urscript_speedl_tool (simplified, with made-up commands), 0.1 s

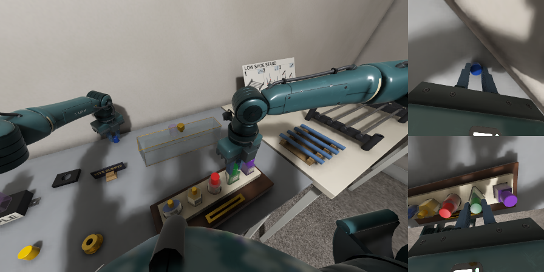R 91 344 249, 0 100 -1, 86 0 50, 25. L -428 431 487, -22 97 13, 48 -1 88, 25. Base. Camera 460, 0 66 75, 100 0 0

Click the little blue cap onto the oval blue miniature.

right: speedl(in_tool([0.000, 0.001, -0.007, 0.00, 0.00, 0.00]), a=5)
right: rq_move(255)
left: speedl(in_tool([0.000, 0.000, 0.000, 0.00, 0.00, 0.00]), a=5)
left: rq_move(255)
set_base([0.000, 0.000, 0.00])
